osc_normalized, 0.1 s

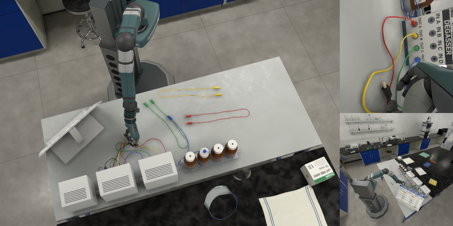R 238 -640 19, -34 -47 -81, 82 -58 0, 13, tips 17 27 106, 18 67 107, 6 44 74. Base. Camera 740 -1187 1943, -16 38 -91, 94 33 -3

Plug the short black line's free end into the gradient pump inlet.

[0.001, 0.002, -0.042, 0.000, 0.000, 0.000, 0.72, 0.000, 0.000, 0.000, 0.000, 0.000, 0.000, 0.000, 0.000, 0.000, 0.000, 0.000, 0.000]
